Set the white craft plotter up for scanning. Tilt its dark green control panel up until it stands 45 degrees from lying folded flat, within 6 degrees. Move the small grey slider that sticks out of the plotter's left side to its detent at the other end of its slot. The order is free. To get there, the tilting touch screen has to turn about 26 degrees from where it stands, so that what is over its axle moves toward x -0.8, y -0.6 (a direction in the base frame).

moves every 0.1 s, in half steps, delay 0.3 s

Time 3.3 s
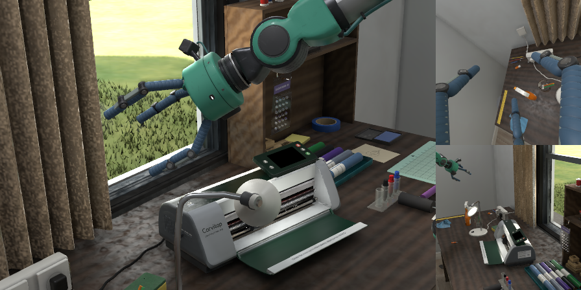C521 R460600509415553506504495600128e636503497

hold
R503502507500500498500
R508506520503500495500
R516516542504498489500
R523528566508496483500
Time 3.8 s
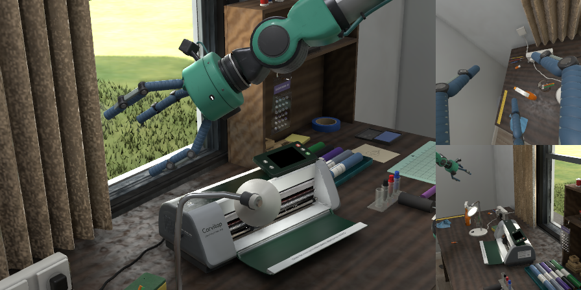C521 R460600509415553506504495600128e636503497

R532532584508496479500
R536536593511496476500
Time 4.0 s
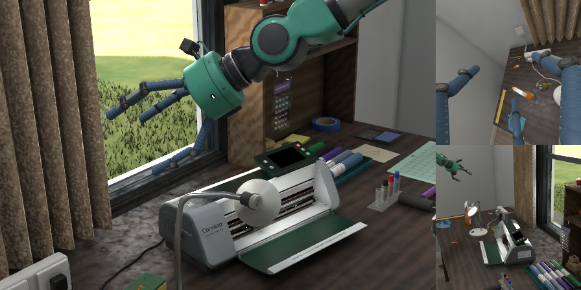C521 R461602513417556507503493600128e636503497

R537538598512496474500
R539540600512498472500
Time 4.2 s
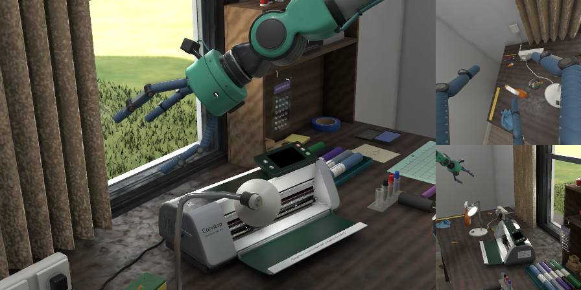C521 R465606522422562507501490599128e636505498

R538542602512498472500
R536542601513498474500
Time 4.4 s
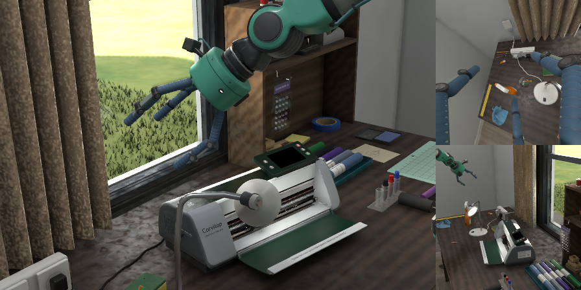C521 R469610532427568508497486599128e634503499

R538540602513498474500
R539538600514498472500
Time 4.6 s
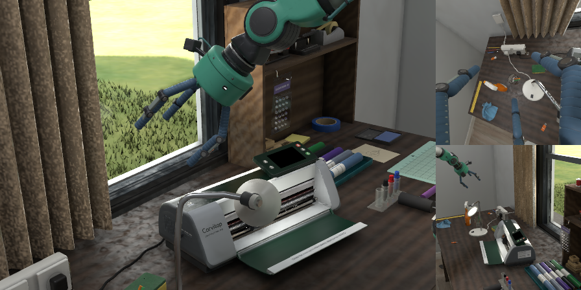C521 R473614543434575510494482598128e630501501

R538538602512498472500
R536538601512498472500
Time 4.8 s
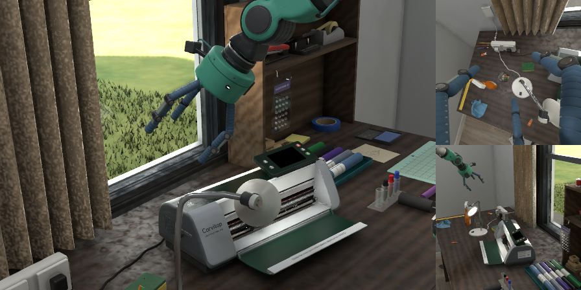C521 R477618554441580512491478597128e625499504

R539538600514498472500
R537538599513496474500
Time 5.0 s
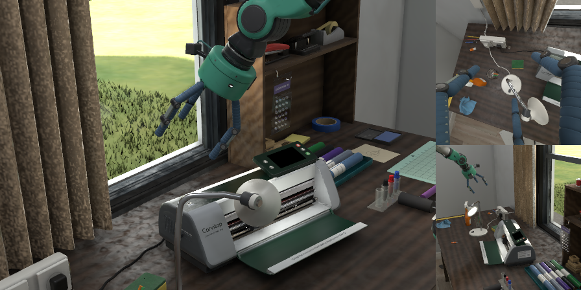C521 R481622565449585515487475596128e620498507

R537538599513496474500
R539538600514498472500
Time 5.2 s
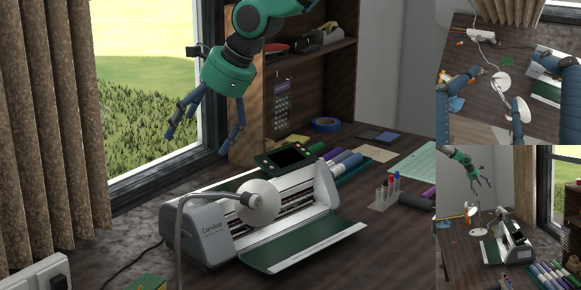C521 R485627575458589518483473595128e615498511

R537538599514498472500
R537536599515496475500
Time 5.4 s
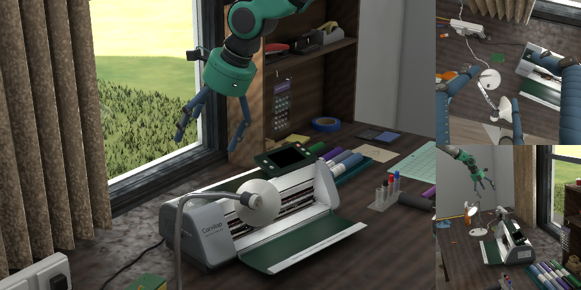C521 R489631586465592521478471593128e610499516

R536538601515496475500
R537538599513498474500
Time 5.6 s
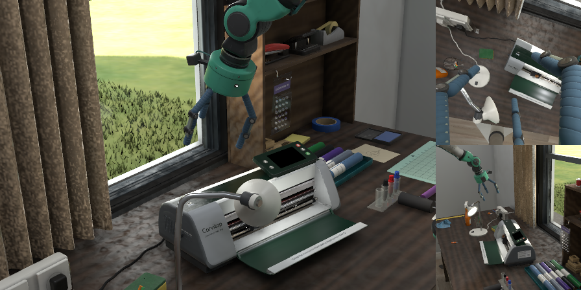C521 R492634594472593523475470592128e608500518

R537536599513498474500
R537536599516496473500
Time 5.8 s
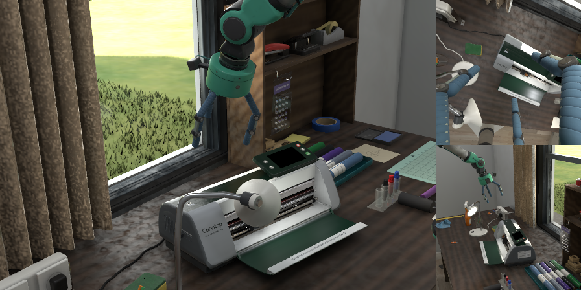C521 R497639608483594528469468590128e601503526

R537536598516496473500
R534536601515496475500
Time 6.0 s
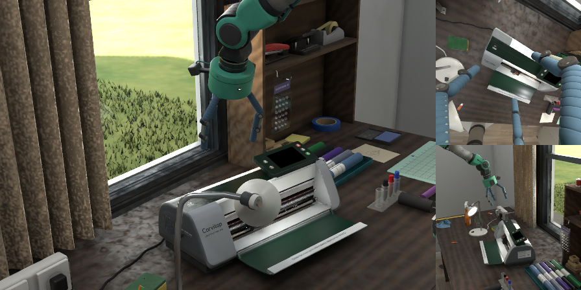C521 R501643618491595531465468588128e596506531

R536536601513496474500
R537536599513496474500
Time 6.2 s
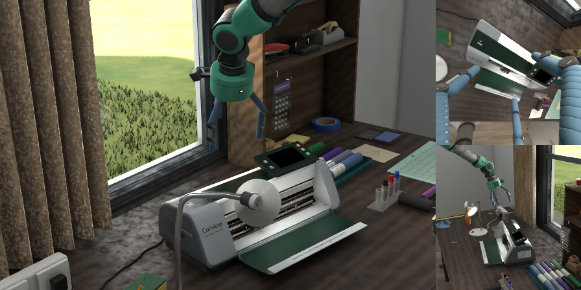C521 R505647629500593536460467586128e592510537

R535536599515496475500
R535534597515494475500
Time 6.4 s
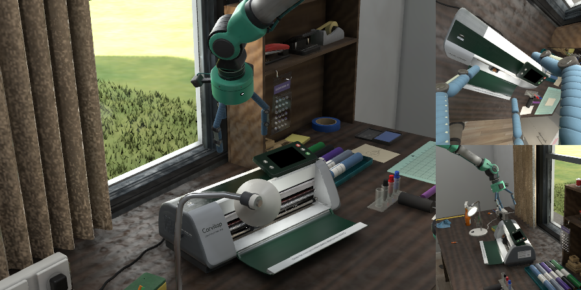C521 R509650640509592539456468584128e587515542

R531530588515494477500
R524528572512496482500
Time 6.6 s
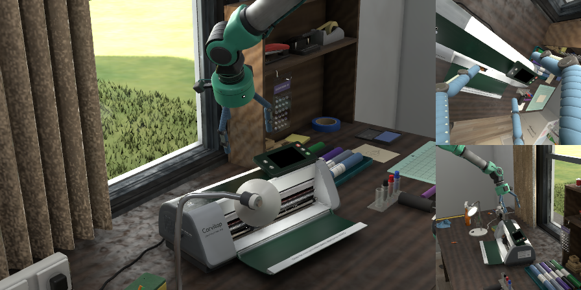C521 R513654650517589543452469582128e583521548

R516518550509498488500
R510510531508498491500
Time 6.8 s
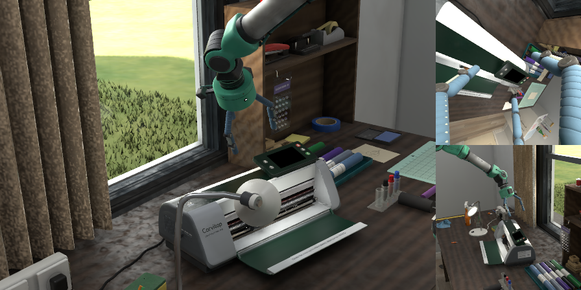C521 R516657658522586546448470580128e582523551

R503506517
R501502506
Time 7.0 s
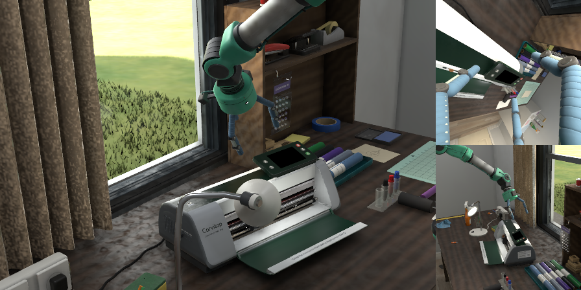C521 R519660666527583549445471579128e578530557

R501500504502500498500
hold
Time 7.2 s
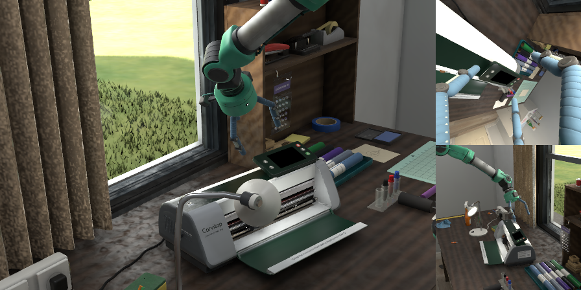C521 R520661668529581551444471578128e578531558

R498500500e477452522
hold
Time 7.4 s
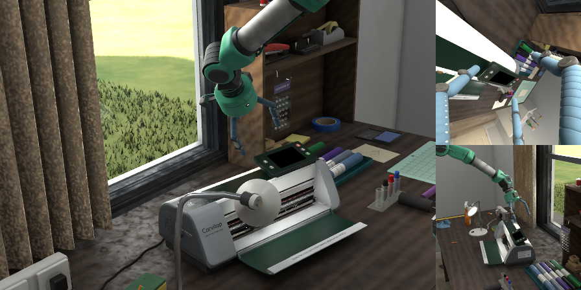C521 R520661669529581551444470578128e578531558

hold
R500504502
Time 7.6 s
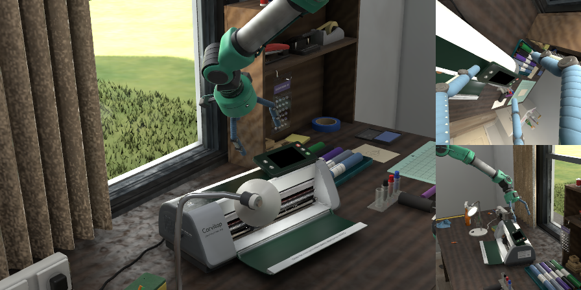C521 R520661669529580552444470577128e577532558

R505512507
R510526519
R515538528
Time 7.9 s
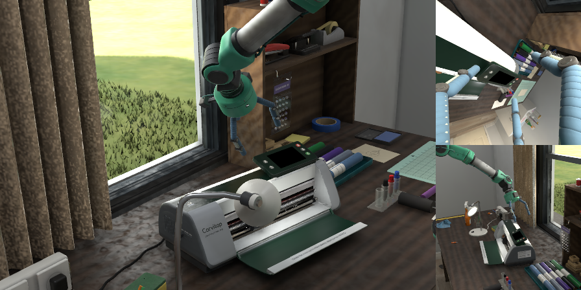C521 R520661669529580552444470577128e577532558

R516542530
R517540526
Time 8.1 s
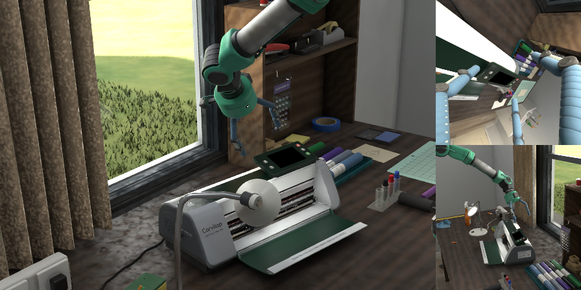C521 R520662669529580552444470578128e577533558

R516532524
R512528521
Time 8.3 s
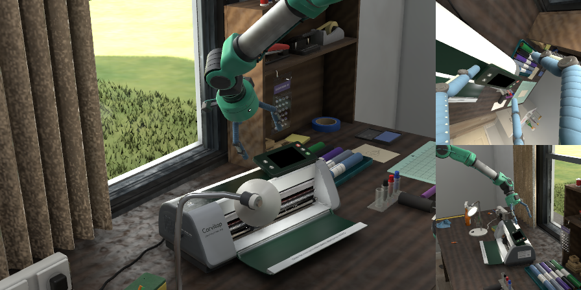C521 R522667673529581552444471578128e577537562

R509522516
R508518510
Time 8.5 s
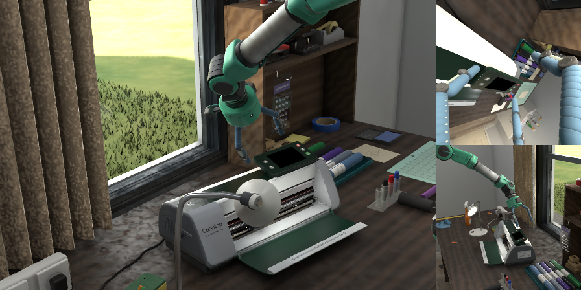C521 R524672676530581551444471578128e577540564

R509506508
R511494506
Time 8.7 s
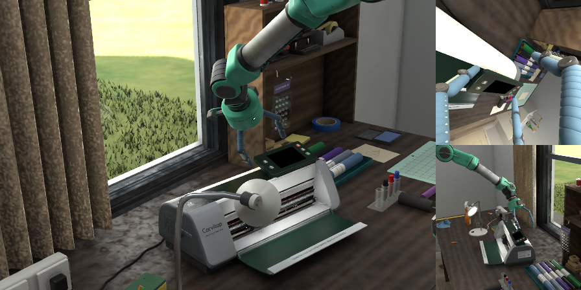C521 R525674678529580552444471578128e577541565

R510482502
R509474496
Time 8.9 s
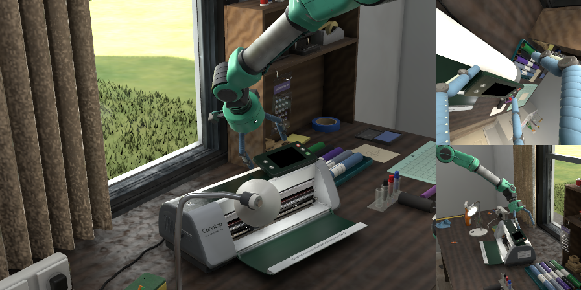C521 R526676679529580552444471578128e577542566

R512468492
R514470491
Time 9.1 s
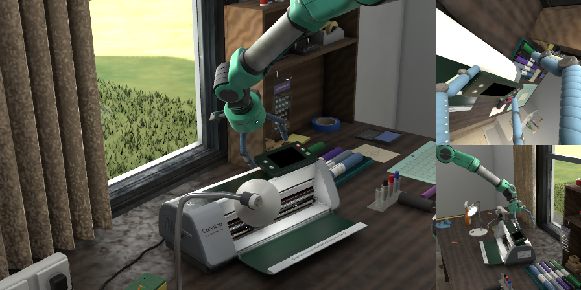C521 R527675680529581552444470578128e578541566

R512474490
R512478492
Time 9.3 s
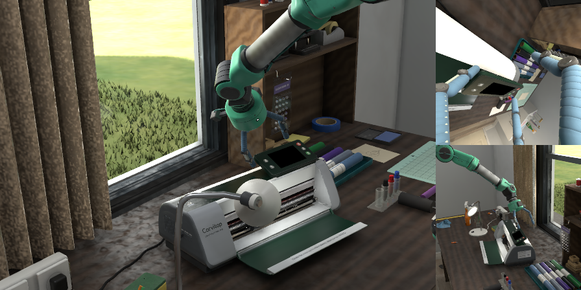C521 R528673679529580552445470578128e579539565

R509484496
hold
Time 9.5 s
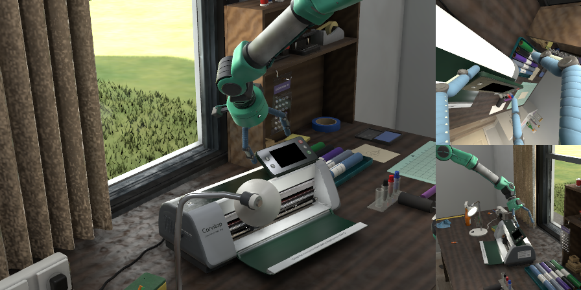C521 R528670678529580552445470578128e580537563

hold
hold
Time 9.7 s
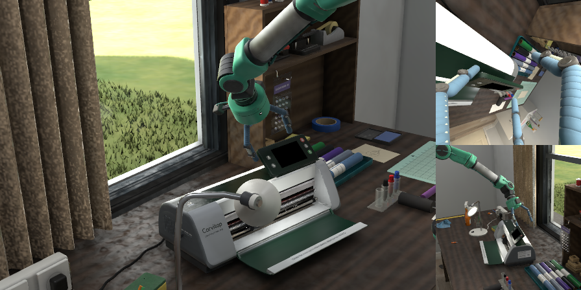C521 R529669677529580552445470578128e580536563

hold
hold
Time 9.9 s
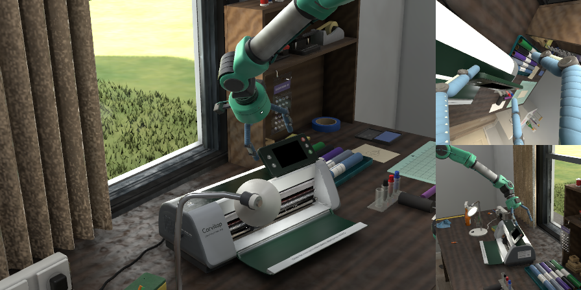C521 R529668677529580552445470578128e581535563

R493492493
R481488482498498500460
R457488462498498500460
R440492445498498500460
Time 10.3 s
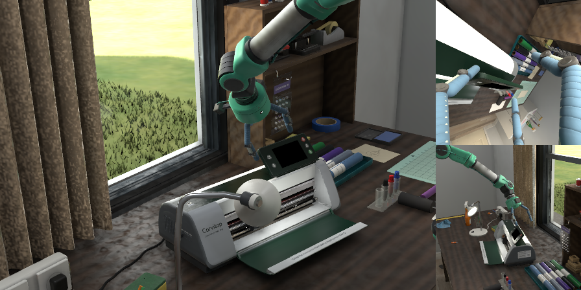C521 R529668676529580552445470578128e580535562

R427498430498496500500
R424502423498496502460
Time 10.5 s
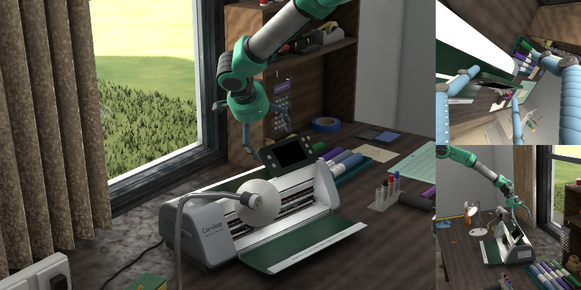C521 R527667674529581552444470578128e579534561

R424506423495494503460
R424506423495494503460
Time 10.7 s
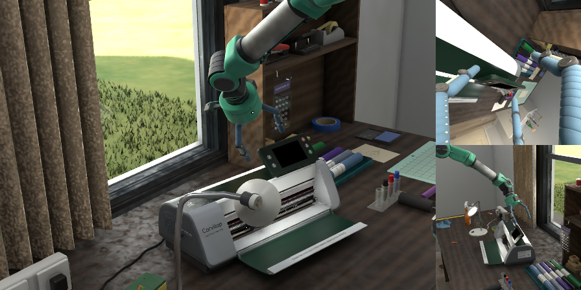C521 R519666667528581552444471577119e575534557

R424504421495494503460
R422508421493494503460
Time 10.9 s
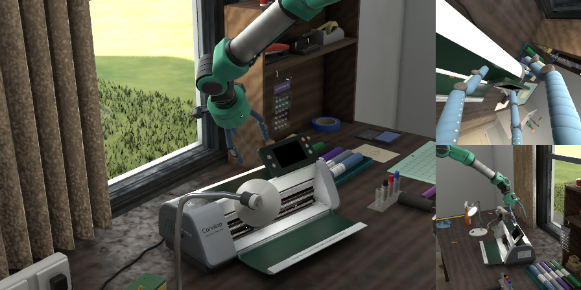C521 R513666661528581552443471577087e573534555

R422508421493494503460
R425508419495494503480
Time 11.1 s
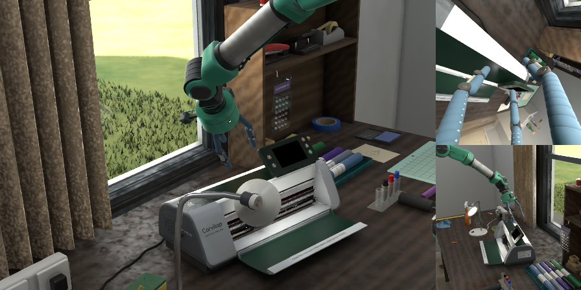C521 R503667650525582551441471575087e568534550

R422504421495494503500
R422504421495494503500
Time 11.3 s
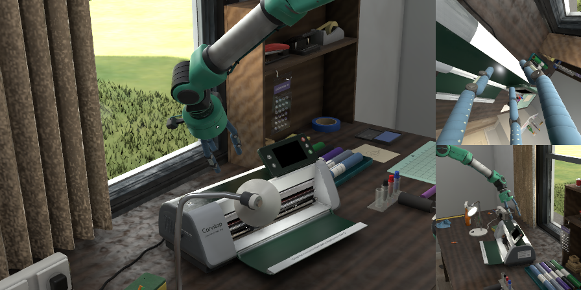C521 R494668641523583550439472575048e565535546

R424506423496494501500
R424508421496494501500
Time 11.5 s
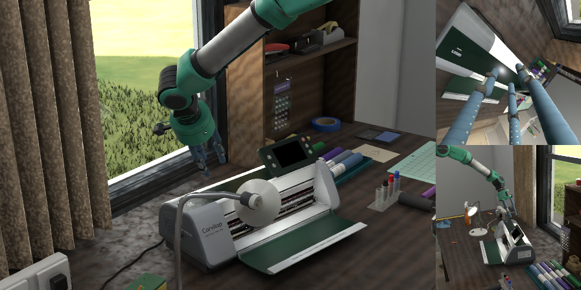C521 R486669633522584549438473573048e561535543

R424514423495494503500
R428524426495496503500
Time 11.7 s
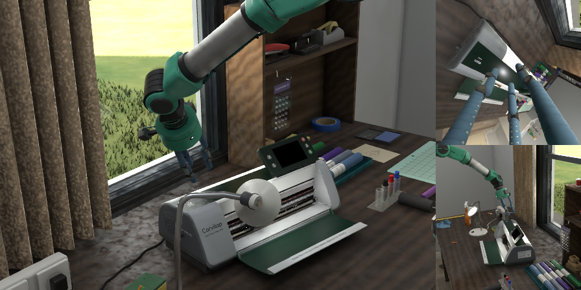C521 R477669624520585549436474572048e557537539

R438546436495496503500
R449566451
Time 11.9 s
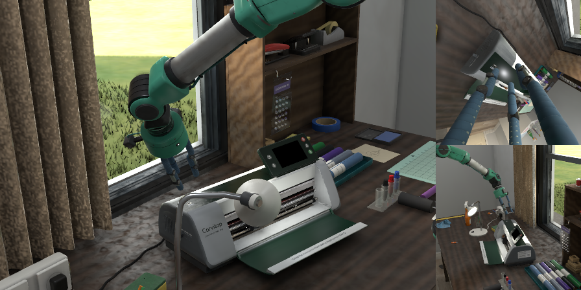C521 R469670616519586548435474571040e553539536

R467574471
R483566484500498502500
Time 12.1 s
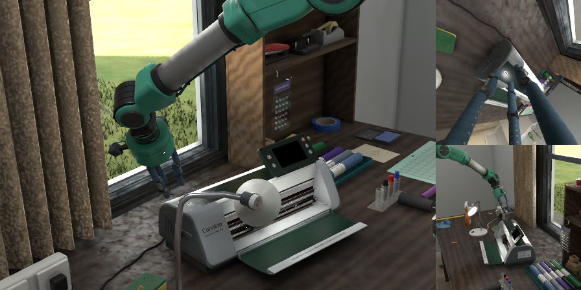C521 R461673608518586547434475571040e548543533

R493548494
R496526497
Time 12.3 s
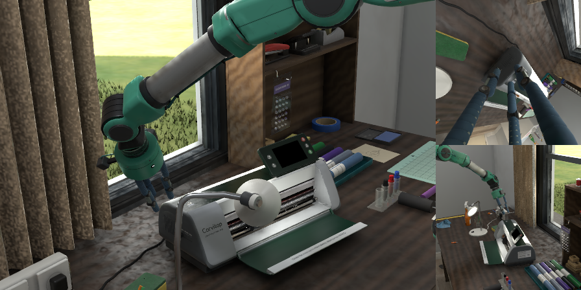C521 R456681603517587547434475571040e544549532

R498512500
R500504500
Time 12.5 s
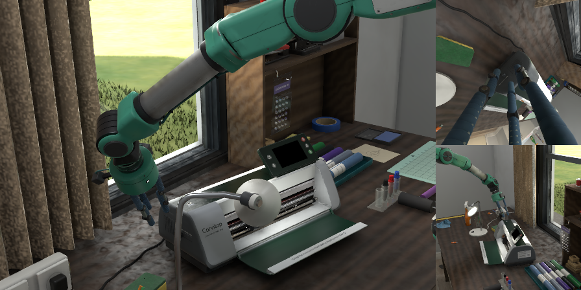C521 R455688602517587547433475570040e542553532

R500500500
R500500500
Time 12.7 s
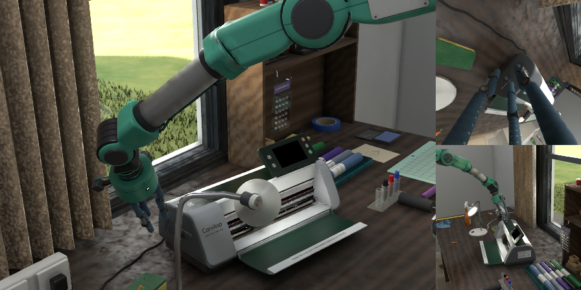C521 R455690601517587547433475570040e542554532

hold
hold
